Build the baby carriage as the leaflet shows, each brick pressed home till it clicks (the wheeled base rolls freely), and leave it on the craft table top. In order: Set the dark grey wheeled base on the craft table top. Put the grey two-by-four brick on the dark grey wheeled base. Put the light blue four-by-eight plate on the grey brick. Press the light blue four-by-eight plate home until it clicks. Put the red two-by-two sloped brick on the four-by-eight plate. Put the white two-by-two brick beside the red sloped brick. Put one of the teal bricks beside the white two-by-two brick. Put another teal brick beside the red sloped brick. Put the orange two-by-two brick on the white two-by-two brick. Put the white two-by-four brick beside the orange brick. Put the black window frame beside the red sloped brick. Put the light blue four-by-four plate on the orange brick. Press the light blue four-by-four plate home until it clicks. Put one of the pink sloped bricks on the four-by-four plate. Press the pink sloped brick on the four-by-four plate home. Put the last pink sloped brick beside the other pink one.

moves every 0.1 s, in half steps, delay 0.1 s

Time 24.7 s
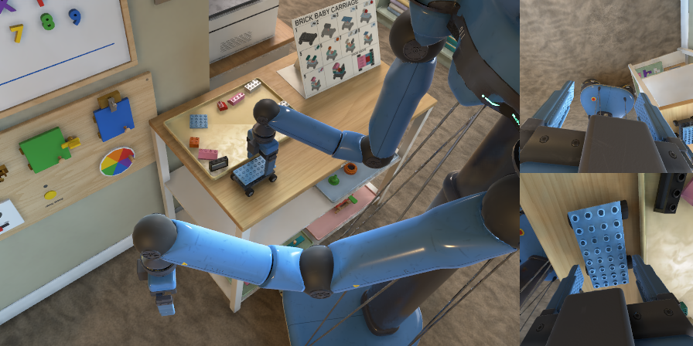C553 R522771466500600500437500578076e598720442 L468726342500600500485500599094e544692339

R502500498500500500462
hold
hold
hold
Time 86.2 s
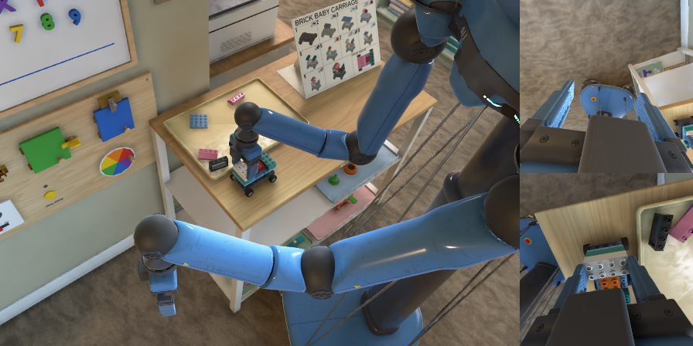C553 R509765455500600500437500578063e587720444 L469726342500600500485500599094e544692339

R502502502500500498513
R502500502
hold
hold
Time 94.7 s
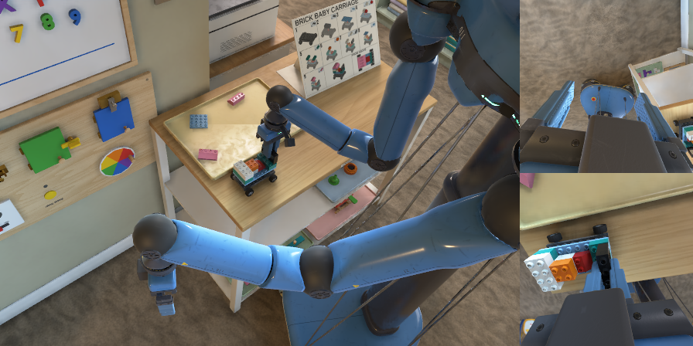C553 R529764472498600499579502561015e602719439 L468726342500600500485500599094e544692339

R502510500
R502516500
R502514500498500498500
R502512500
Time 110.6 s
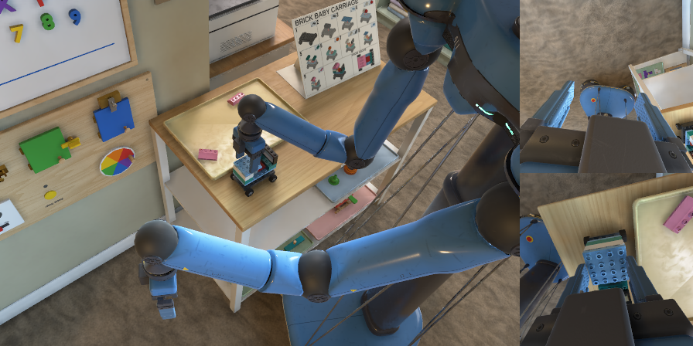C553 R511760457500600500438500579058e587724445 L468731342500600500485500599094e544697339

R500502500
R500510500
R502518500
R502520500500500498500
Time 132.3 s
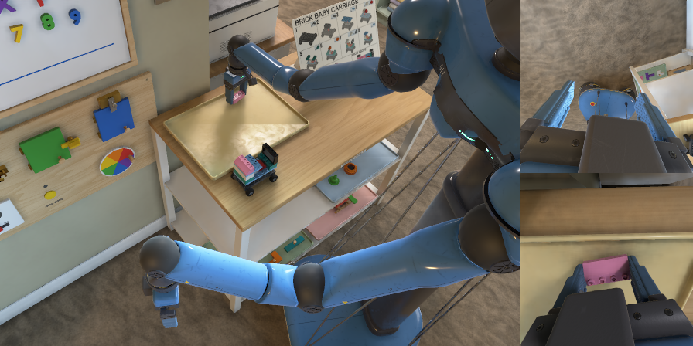C553 R501784556500600500566500575063e551711495 L468746342500600500485500599094e544712339

R500454500e500456500 L500454500e498456500
R502446498e502460498 L502446500e498456500
R502450500e502460498 L500450500e498456500
R500458500e500458500 L500458500e500458500
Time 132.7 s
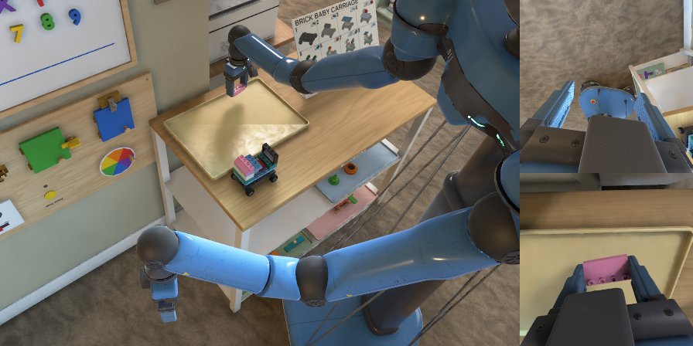C553 R501774556500600500566500575063e551703495 L468735342500600500485500599094e544703339

R500458500e498458500 L500460500e500460500
R500458500e500458500 L500458500e500460500
R500462500e498458500 L500462500e500460500
R500474500e498458502 L502474500e504464500
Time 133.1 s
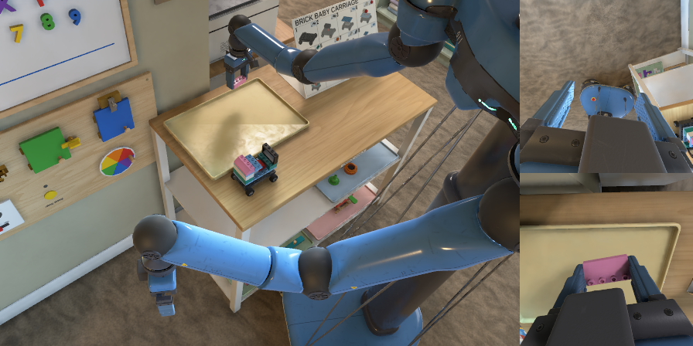C553 R501766556500600500566500575063e551694495 L468727342500600500485500599094e544694339

L502490500
hold
hold
hold
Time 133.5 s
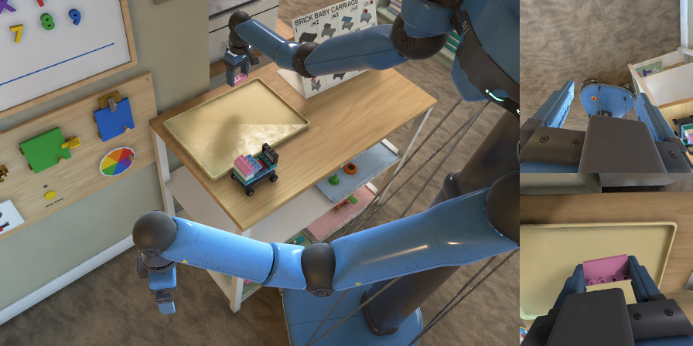C553 R501763556500600500566500575063e551688495 L469724342500600500485500599094e544690339

hold
R505484467500516500500
R510472433500534500500
R515476402500550500500
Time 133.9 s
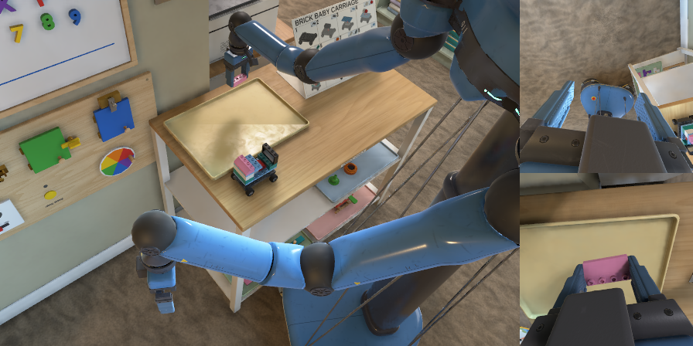C553 R502761551500600500573500569063e552692492 L468724342500600500485500599094e544690339

R518482384500560500500
R521490376498564500500
R521494376498566500500
R519494376498568498500 L500498500
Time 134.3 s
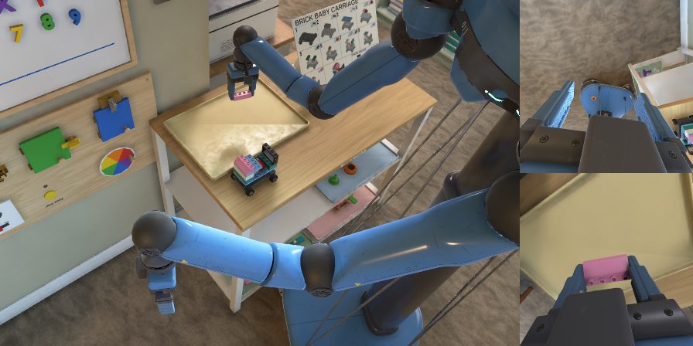C553 R506757526499600501595501530063e563707473 L468724342500600500485500599094e544690339

R519494376498566498500
R519494376498566500500
R519494376498566500500
R519494376498566500500
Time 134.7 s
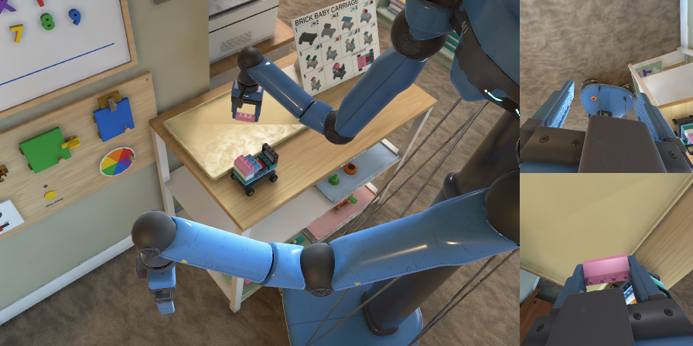C553 R509756502500600501599500486063e574714457 L468724342500600500485500599094e544690339

R519494376498566500500
R518494382498564500500
R517494392498558500500
R514494412498546500500
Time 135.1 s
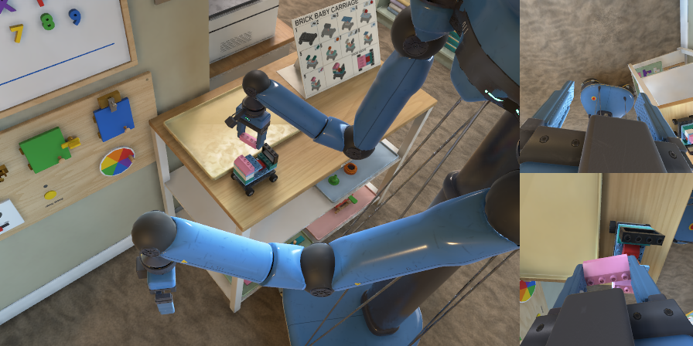C553 R514754473500600501577501437063e585717447 L468724342500600500485500599094e544690339

R510496435498536500500
R507498465498520500500
R503500490
R500500498
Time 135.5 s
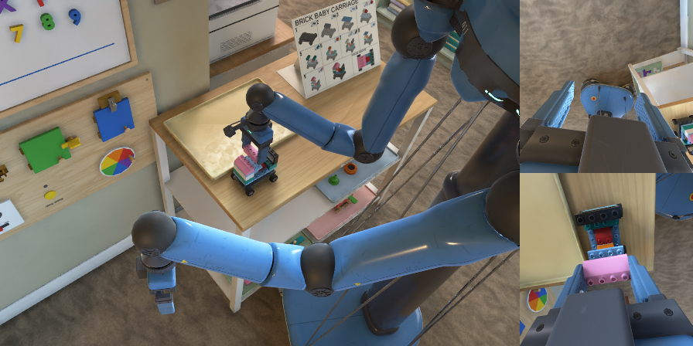C553 R516754461500600500562500422063e591717444 L468724342500600500485500599094e544690339

hold
hold
hold
R500508500500502500500
R500516500
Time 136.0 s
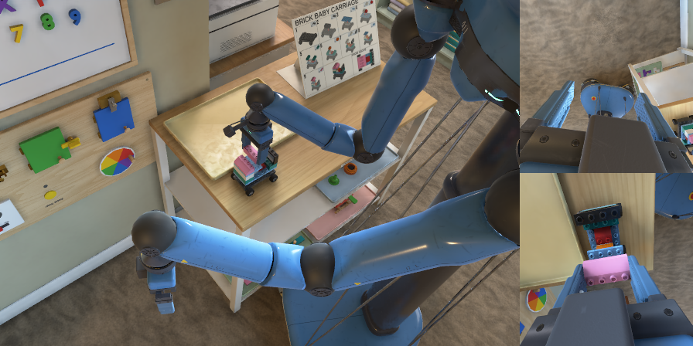C553 R516754461500600500562500422063e591717444 L468724342500600500485500599094e544690339

R500518500
R500518500
R500520500
R498518498
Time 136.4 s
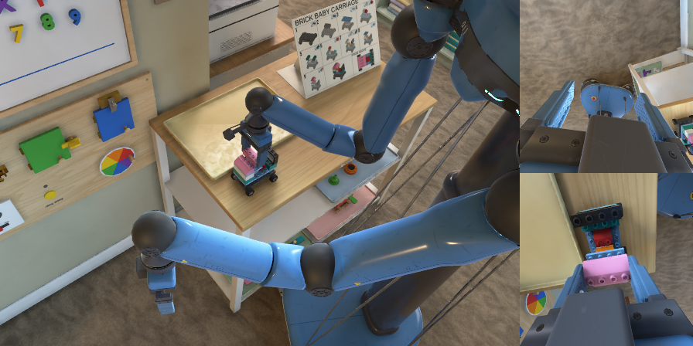C553 R516758461500600500561500421063e592717444 L468724342500600500485500599094e544690339

R500512498
R500508500
hold
R500500500
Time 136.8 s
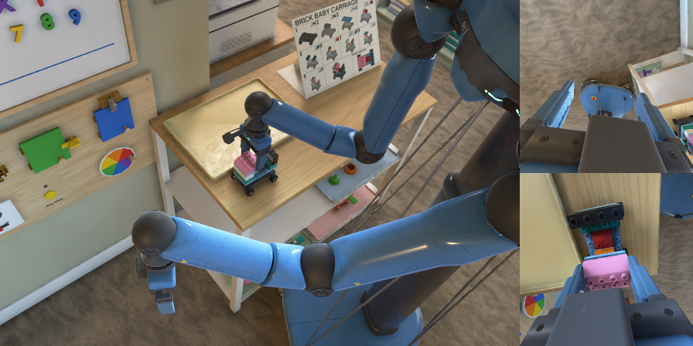C553 R516761461500600500562500421063e592717444 L468724342500600500485500599094e544690339

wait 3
R502502500
R502504500
R500504500
R500508500
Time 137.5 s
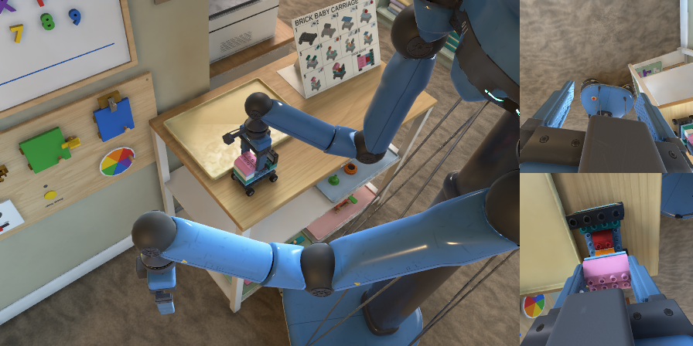C553 R516761461500600500561500421063e592717444 L468724342500600500485500599094e544690339

R500512500
R502516500500502498500
R502522500
R502526500
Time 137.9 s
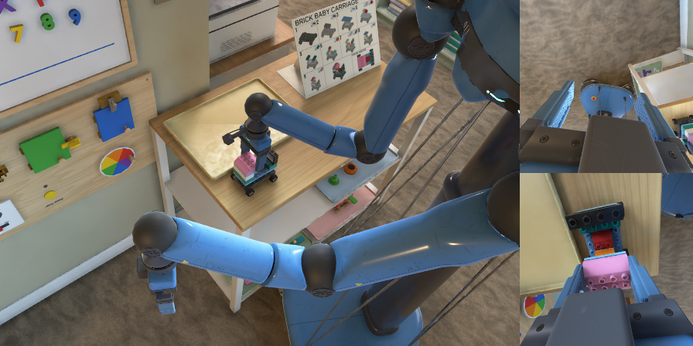C553 R516762461500600500561500421063e592717444 L469723342500600500485500599094e544690339

R502524500
hold
hold
hold
R502512502
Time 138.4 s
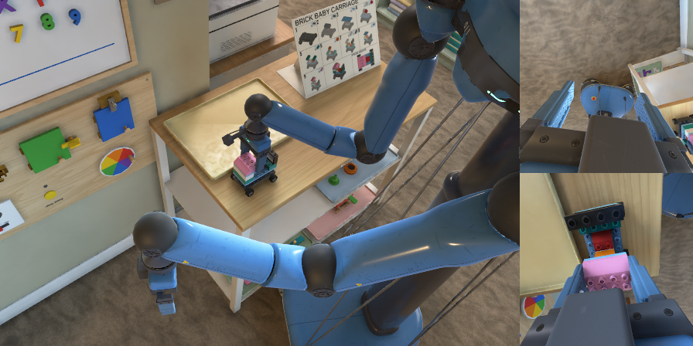C553 R515762461500600500561500421063e592717444 L469724342500600500485500599094e544690339

R502504502500500498513
R502502502
R502502500
hold
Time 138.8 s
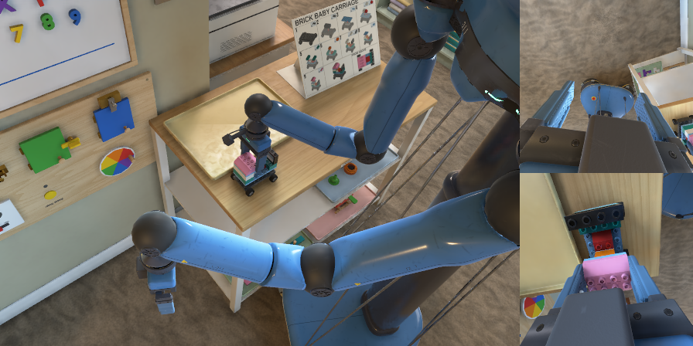C553 R516762461500600500561500421063e593717444 L468724342500600500485500599094e544690339

hold
hold
R500494500
R502466502
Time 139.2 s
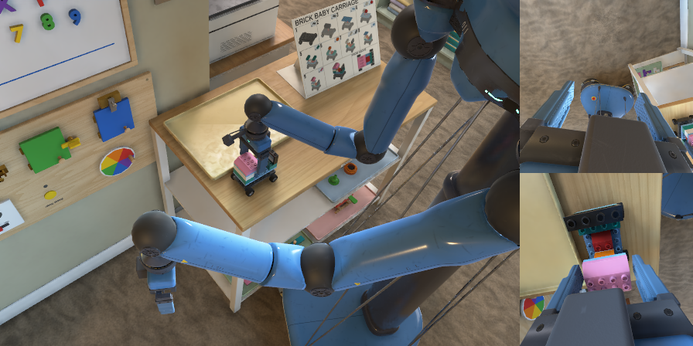C553 R516763461500600500561500421076e593717444 L468724342500600500485500599094e544690339

R509442509500500500518
R536452539
R564474567
R577492577
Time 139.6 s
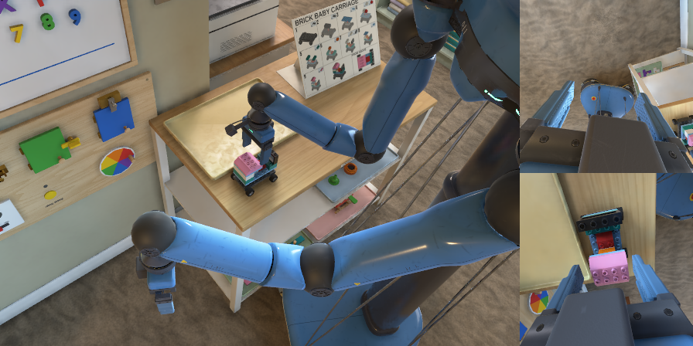C553 R517754463500600500561500421076e593717444 L468724342500600500485500599094e544690339

R573502578
R562504567
R549504552502500500500
R527504530
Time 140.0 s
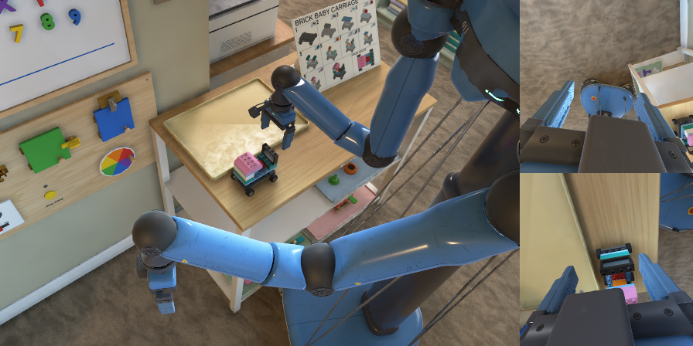C553 R533753479500600499561500421094e599717440 L468723342500600500485500599094e544690339

R509502509
hold
R502500500
hold
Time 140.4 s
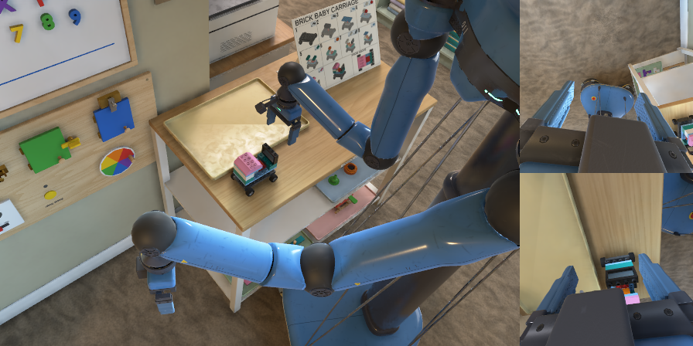C553 R538753485500600500561500421094e599717439 L468724342500600500485500599094e544690339

hold
hold
hold
hold
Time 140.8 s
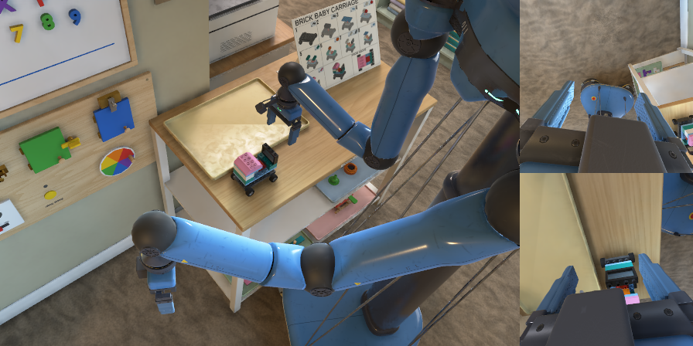C553 R538753485500600500561500421094e599717439 L468724342500600500485500599094e544690339

hold
hold
hold
hold
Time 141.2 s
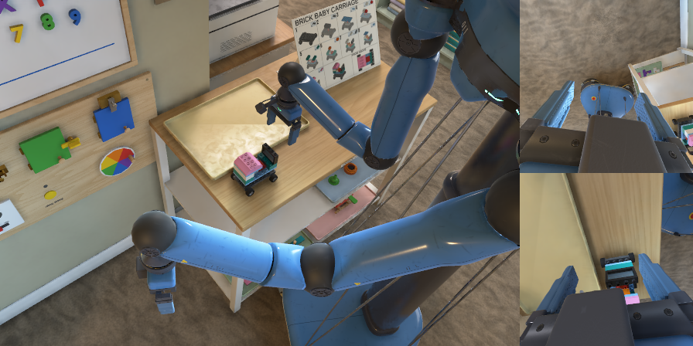C553 R538753485500600500561500421094e599717439 L468724342500600500485500599094e544690339

done
